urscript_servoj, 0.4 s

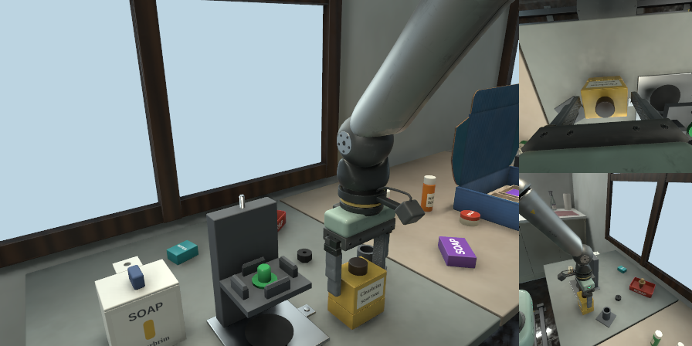R joints 0 7 -7 135 2 38 -9, 374 -37 71, 0 0 -100, -2 100 0, 93. Torso joints 411. Camera 38 348 413, 81 -50 -31, -54 -84 -4
servoj([-0.0049, 0.1223, -0.1232, 2.3516, 0.0284, 0.6695, -0.1583])
rq_move(39)
set_torso([0.411])

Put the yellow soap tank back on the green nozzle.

servoj([-0.0051, 0.1234, -0.1229, 2.3522, 0.0287, 0.6675, -0.1583])
rq_move(99)
